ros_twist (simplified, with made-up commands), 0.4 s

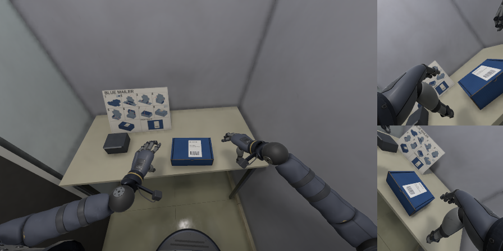R 494 -176 203, 18 10 -98, 86 47 21, 96, tips 15 -12 123, 22 105 124, 4 106 125, -13 107 122, -28 104 102. L 439 169 204, 61 -9 -79, -78 12 -62, 96, tips 15 12 123, 21 -104 125, 4 -106 125, -12 -107 122, -28 -103 103. Base. Camera 129 4 747, 69 4 -73, 5 -100 0

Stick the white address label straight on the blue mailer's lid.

right_twist: {linear: {x: -0.004, y: -0.005, z: 0.003}, angular: {x: 0.00, y: 0.00, z: -0.02}}
right_gripper: {position: 0.096}
right_thumb: {thumb_x: 0.000, thumb_y: 0.000, thumb_z: 0.000}
right_index: {index_x: 0.000, index_y: 0.000, index_z: 0.000}
right_middle: {middle_x: 0.000, middle_y: 0.000, middle_z: 0.000}
right_ring: {ring_x: 0.000, ring_y: 0.000, ring_z: 0.000}
right_little: {little_x: 0.000, little_y: 0.000, little_z: 0.000}
left_twist: {linear: {x: 0.000, y: 0.000, z: 0.000}, angular: {x: 0.00, y: 0.00, z: 0.00}}
left_gripper: {position: 0.096}
left_thumb: {thumb_x: 0.000, thumb_y: 0.000, thumb_z: 0.000}
left_index: {index_x: 0.000, index_y: 0.000, index_z: 0.000}
left_middle: {middle_x: 0.000, middle_y: 0.000, middle_z: 0.000}
left_ring: {ring_x: 0.000, ring_y: 0.000, ring_z: 0.000}
left_little: {little_x: 0.000, little_y: 0.000, little_z: 0.000}
cmd_vel: {linear: {x: 0.000, y: 0.000}, angular: {z: 0.000}}
